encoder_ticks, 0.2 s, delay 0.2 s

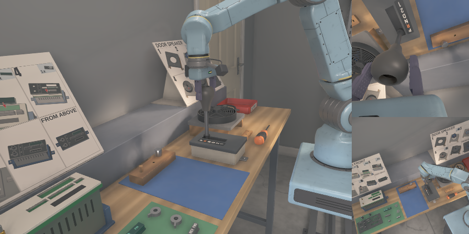R joints -36 17 -1 96 -22 79 22, 446 272 202, 0 0 -100, 16 99 0, 66. Torso joints 502. Base. Camera 119 919 379, 52 -80 -31, -85 -52 -7
1638,2247,2035,3138,1800,2942,2293,66,502,0,0,2048

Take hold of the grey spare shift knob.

1708,2213,2135,3192,1781,2922,1784,66,502,0,0,2048
